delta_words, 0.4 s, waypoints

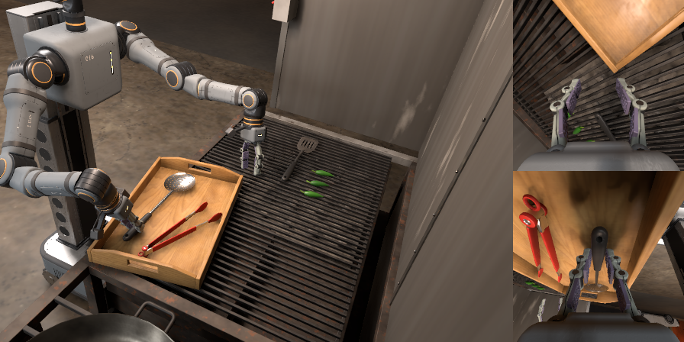R -261 834 814, 27 90 35, -92 14 35, 24. L 70 780 1074, 5 96 -29, -56 27 78, 62. Camera 869, 7 59 80, 99 -11 0

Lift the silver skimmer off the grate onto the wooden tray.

R left 3 down 1 near 4 ccw 3 open 14 L right 83 down 7 away 72 tipaway 12 tipright 18
